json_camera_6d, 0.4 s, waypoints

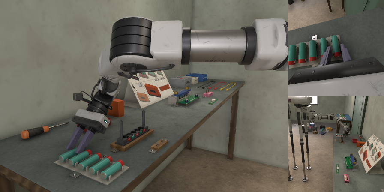R -208 158 664, -39 81 -43, -85 -13 52, 30. Base. Camera 323, -1 -98 -22
{"arm": {"position": [-0.208, 0.158, 0.664], "rotation": [-0.365, -0.568, -0.737, -0.846, -0.129, 0.518], "gripper": 0.030}, "base": [0.000, 0.000, 0.000]}

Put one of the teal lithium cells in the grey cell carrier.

{"arm": {"position": [-0.208, 0.160, 0.664], "rotation": [-0.365, -0.568, -0.738, -0.846, -0.129, 0.518], "gripper": 0.010}, "base": [0.000, 0.000, 0.000]}
